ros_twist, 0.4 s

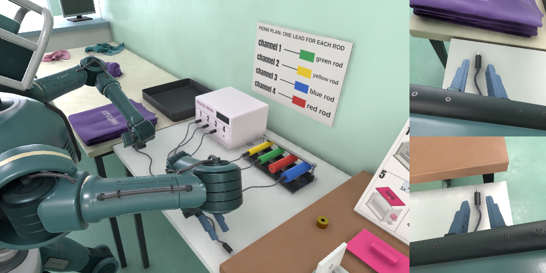R 410 -273 847, 9 -76 -64, -99 -12 1, 30. L 406 275 846, 8 77 -64, 99 -10 0, 31. Base. Camera 73 -695 1481, 48 70 -53, 82 -57 -1

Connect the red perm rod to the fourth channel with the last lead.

right_twist: {linear: {x: 0.014, y: -0.056, z: -0.066}, angular: {x: 0.00, y: 0.01, z: -0.25}}
right_gripper: {position: 0.030}
left_twist: {linear: {x: 0.012, y: 0.056, z: -0.068}, angular: {x: 0.00, y: 0.00, z: 0.21}}
left_gripper: {position: 0.031}
cmd_vel: {linear: {x: 0.000, y: 0.000}, angular: {z: 0.000}}
